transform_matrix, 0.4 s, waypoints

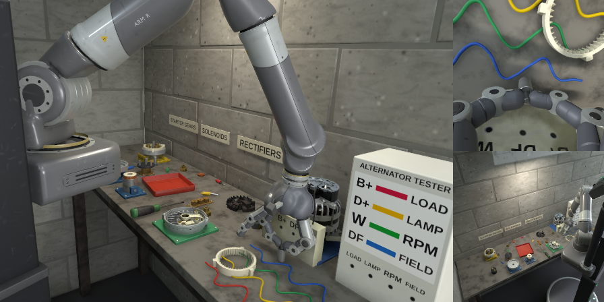R 385 -389 39, 2 9 -100, 16 98 9, 3, tips 0 -16 157, 30 106 171, 0 10 160, -30 106 171. Base. Camera -317 -646 472, 82 51 -26, 53 -84 5
matrix: -0.987 0.157 0.016 0.385 0.158 0.983 0.090 -0.389 -0.002 0.092 -0.996 0.039; gripper: 0.003; thumb: 0.000 -0.016 0.157; index: 0.030 0.106 0.171; middle: 0.000 0.010 0.160; ring: -0.030 0.106 0.171
base: 0.000 0.000 0.000

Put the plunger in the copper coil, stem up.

matrix: -0.987 0.162 0.017 0.385 0.162 0.983 0.089 -0.385 -0.002 0.091 -0.996 0.084; gripper: 0.000; thumb: 0.000 -0.011 0.154; index: 0.030 0.095 0.175; middle: 0.000 0.001 0.155; ring: -0.030 0.095 0.175
